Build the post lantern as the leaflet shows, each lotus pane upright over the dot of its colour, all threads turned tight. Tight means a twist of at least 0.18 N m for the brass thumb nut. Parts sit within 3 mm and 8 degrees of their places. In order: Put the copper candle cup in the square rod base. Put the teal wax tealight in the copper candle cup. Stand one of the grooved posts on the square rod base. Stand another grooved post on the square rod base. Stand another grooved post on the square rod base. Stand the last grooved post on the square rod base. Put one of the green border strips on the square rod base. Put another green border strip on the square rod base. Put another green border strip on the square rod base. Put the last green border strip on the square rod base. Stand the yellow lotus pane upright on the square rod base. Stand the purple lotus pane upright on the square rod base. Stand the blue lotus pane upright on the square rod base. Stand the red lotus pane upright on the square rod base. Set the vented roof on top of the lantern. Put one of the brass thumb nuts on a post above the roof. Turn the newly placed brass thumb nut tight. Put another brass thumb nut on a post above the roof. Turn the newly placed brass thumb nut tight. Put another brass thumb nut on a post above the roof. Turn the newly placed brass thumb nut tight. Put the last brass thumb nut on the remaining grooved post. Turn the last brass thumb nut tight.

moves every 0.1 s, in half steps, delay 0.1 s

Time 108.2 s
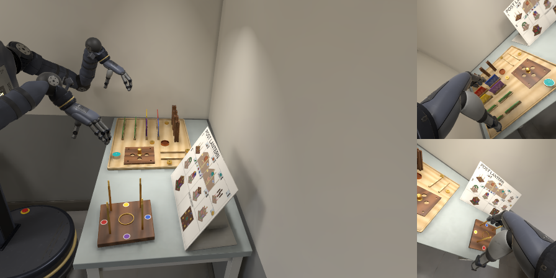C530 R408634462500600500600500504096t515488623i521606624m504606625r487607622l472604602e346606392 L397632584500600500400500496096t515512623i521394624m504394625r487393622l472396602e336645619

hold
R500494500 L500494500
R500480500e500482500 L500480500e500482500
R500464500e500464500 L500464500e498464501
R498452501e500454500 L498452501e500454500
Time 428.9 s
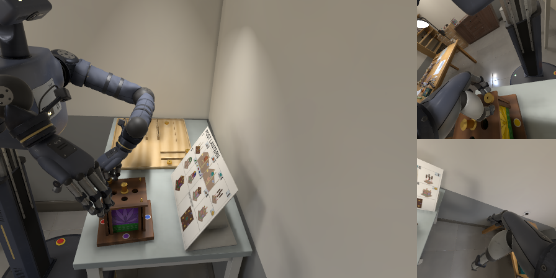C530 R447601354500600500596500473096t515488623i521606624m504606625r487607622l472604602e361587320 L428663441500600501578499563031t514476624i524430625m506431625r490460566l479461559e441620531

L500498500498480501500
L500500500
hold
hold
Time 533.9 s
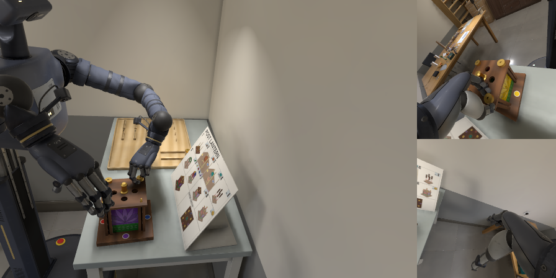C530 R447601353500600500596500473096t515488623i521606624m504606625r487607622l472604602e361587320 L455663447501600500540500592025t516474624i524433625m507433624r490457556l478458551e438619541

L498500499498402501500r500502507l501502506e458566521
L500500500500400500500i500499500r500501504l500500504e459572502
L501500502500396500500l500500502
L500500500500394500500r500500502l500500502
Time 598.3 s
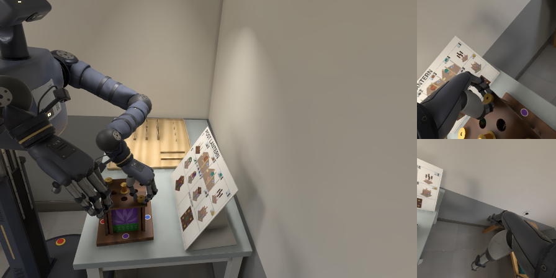C530 R447601353500600500596500473096t515488623i521606624m504606625r487607622l472604602e361588320 L461663421500600500403500523018t516470624i524437624m506437624r490460561l479461555e443617508

L500498500498602501500t500485496i499507499m500506498r500499497l500499498e508472570
L500500500498594501500i499508498l500499498e509462549
L500500500501588502500r500499498
L500500500498582501500l500499499
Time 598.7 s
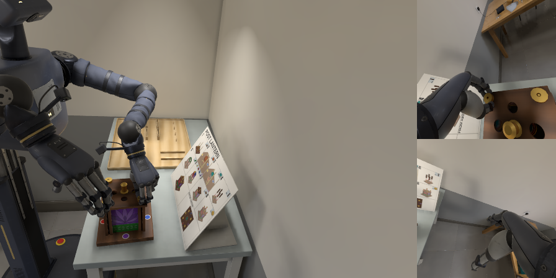C530 R447601353500600500596500473096t515488623i521606624m504606625r487607622l472604602e362588320 L461663421500600500444500583017t516469624i524437625m506437625r490459558l479460553e445611522

L500500500498578501500
L500498500498576501500r499499499l500499499
L499500498498578501500
L499500498498580501500
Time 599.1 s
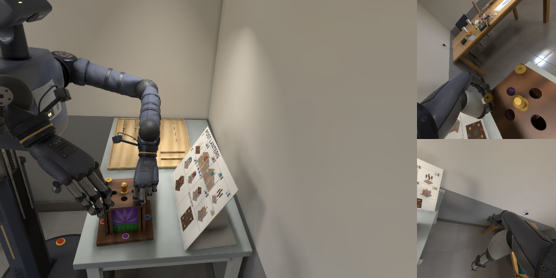C530 R447601353500600500596500473096t515488623i521606624m504606625r487607622l472604602e362588320 L461662421500600501492499600017t516469624i524437625m506437625r490459557l478459552e446609522

L500500500500588500500
L499500498500600500500e498490412
L499500498500606500500
L499500498500604500500t499488496i499506498r500499499
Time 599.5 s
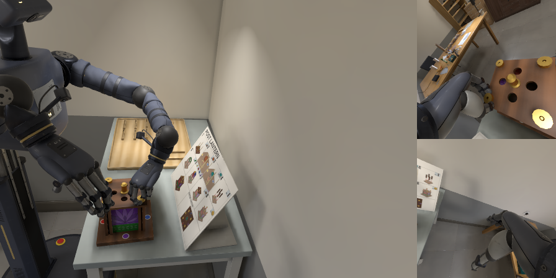C530 R447601353500600500596500473096t515488623i521606624m504606625r487607622l472604602e362588320 L461663421500600500561500579017t516469624i524437625m506437625r490458556l478459551e446611509

L498498499500576500500t499495498i499503499m500502499
L498498499500536500500t500501500i500499500m500499500r500501500
L500500500501480498500t500501500i500498500m500497500r500501500e507498527
L501500502501428498500t499502500i500496500m500496500
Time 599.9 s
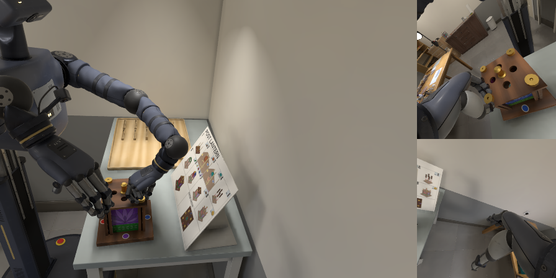C530 R447601353500600500596500473096t515488623i521606624m504606625r487607622l472604602e362588320 L461662421499600499593501537018t517471624i524437625m506438625r490457556l478459551e443608490

L499500504502400499500t499502500i500496500m500495500
L499500504500394500500i500497500m500497500e513504612
L499500502500400500500
L498498499498410501500t500501500i500499500m500499500r500501502l500501504
